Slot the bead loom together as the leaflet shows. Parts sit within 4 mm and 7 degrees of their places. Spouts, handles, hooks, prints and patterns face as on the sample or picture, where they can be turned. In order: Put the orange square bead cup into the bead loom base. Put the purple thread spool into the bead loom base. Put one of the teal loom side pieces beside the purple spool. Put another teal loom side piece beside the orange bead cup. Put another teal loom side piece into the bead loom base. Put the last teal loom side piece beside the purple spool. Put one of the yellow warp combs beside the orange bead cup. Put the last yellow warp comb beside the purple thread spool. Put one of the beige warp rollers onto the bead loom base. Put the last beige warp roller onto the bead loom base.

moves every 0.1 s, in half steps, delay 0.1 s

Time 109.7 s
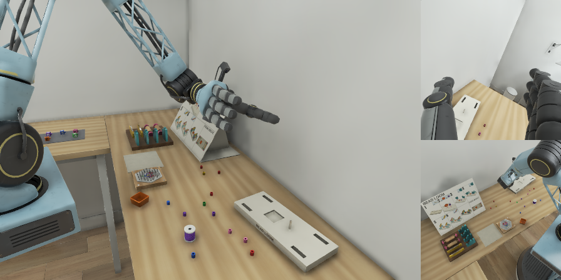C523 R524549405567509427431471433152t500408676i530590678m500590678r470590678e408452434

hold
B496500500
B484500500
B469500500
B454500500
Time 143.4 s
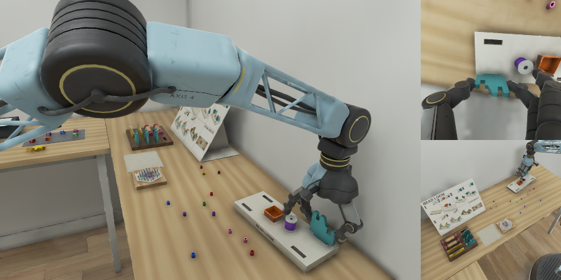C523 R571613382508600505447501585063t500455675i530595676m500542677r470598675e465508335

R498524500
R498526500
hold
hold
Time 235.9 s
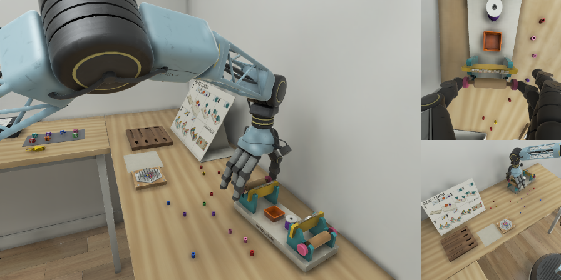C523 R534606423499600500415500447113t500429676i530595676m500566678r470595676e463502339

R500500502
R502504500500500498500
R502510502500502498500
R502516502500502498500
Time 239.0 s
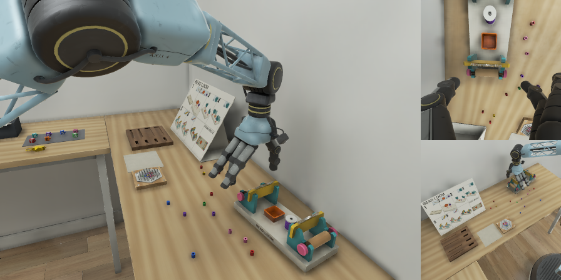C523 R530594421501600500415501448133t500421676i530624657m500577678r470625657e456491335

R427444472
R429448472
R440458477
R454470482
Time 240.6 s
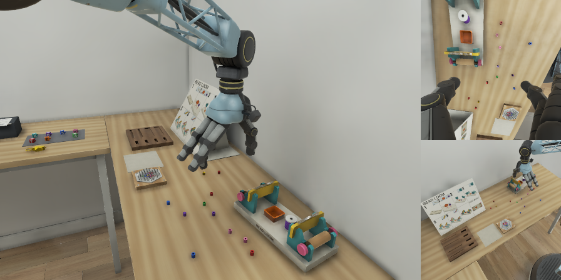C523 R512580414501600500415501448133t500421676i530624657m500577678r470625657e443477327

done
